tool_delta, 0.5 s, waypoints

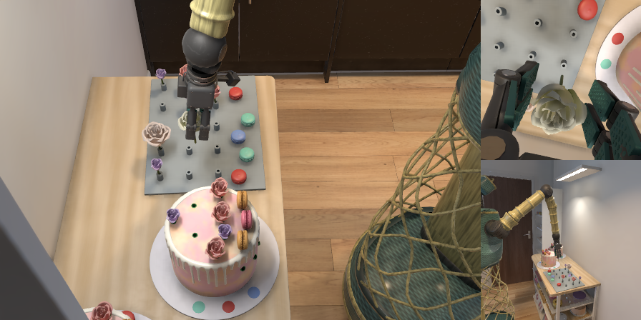R -100 955 820, -13 99 -1, 4 -1 -100, 60. Camera 1169, 0 80 60, 100 0 0

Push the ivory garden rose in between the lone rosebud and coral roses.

R497688441500498502499
